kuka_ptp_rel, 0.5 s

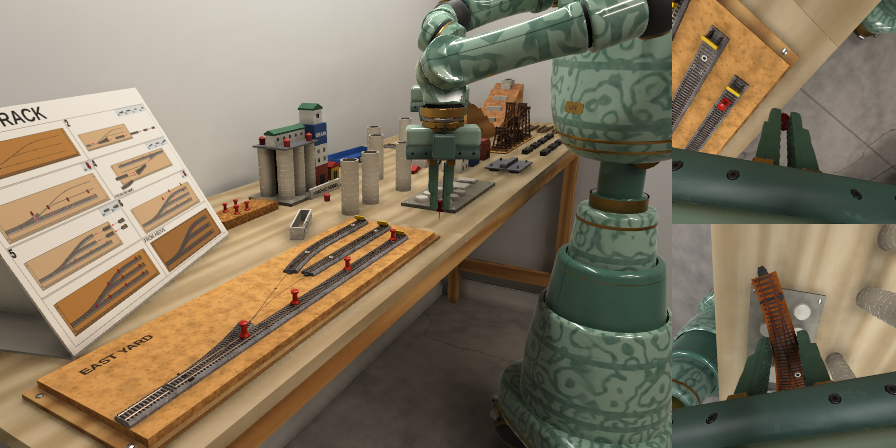R joints 78 1 -91 68 -134 99 -28, 478 34 108, 0 0 -100, 91 -41 0, 29. L joints 76 29 -90 55 -123 88 -109, 578 273 68, 0 0 -100, -94 34 0, 9. Torso joints 425. Base. Camera 937 1068 318, -22 -92 -31, -97 24 -3

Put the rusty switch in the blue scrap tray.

R: PTP_REL {A1 3.09, A2 16.94, A3 0.64, A4 12.46, A5 2.08, A6 1.28, A7 0.95}
R: GRIP(0.3)
L: PTP_REL {A1 -0.01, A2 0.05, A3 0.02, A4 0.02, A5 0.02, A6 -0.02, A7 -0.03}
L: GRIP(0.4)
